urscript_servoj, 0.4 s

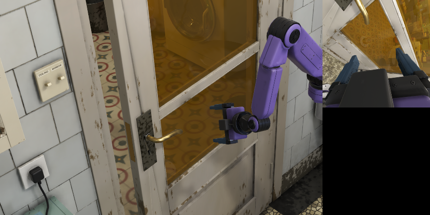R joints 12 -55 36 131 -80 60 94, 456 21 971, 56 -65 -52, 8 -58 81, 94. Camera 444 1365 2048, 11 -80 -60, -99 -7 -9
servoj([0.2165, -0.9657, 0.6326, 2.2847, -1.4016, 1.0497, 1.6345])
rq_move(0)

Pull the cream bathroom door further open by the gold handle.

servoj([0.1248, -0.9649, 0.9311, 2.0866, -1.4794, 1.2991, 1.7022])
